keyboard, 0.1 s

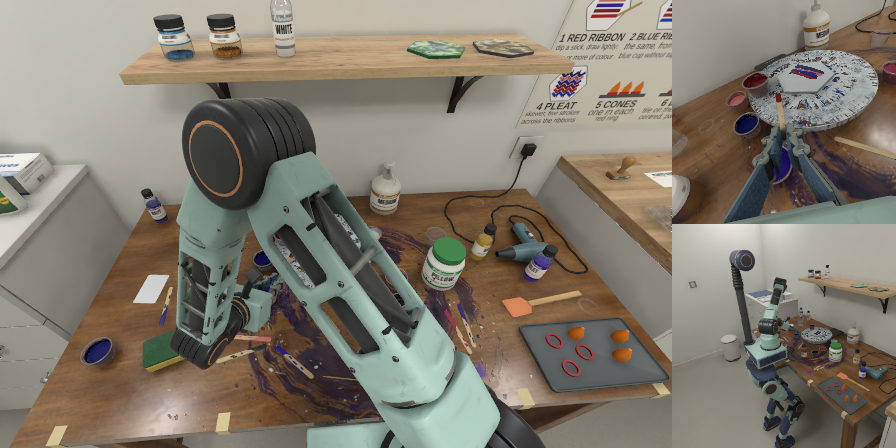R -150 627 427, 24 57 79, 96 0 -29, 9. Base. Head -4 45. Camera 704, 0 71 71, 100 0 0

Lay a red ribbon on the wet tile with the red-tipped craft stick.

> r6 x2
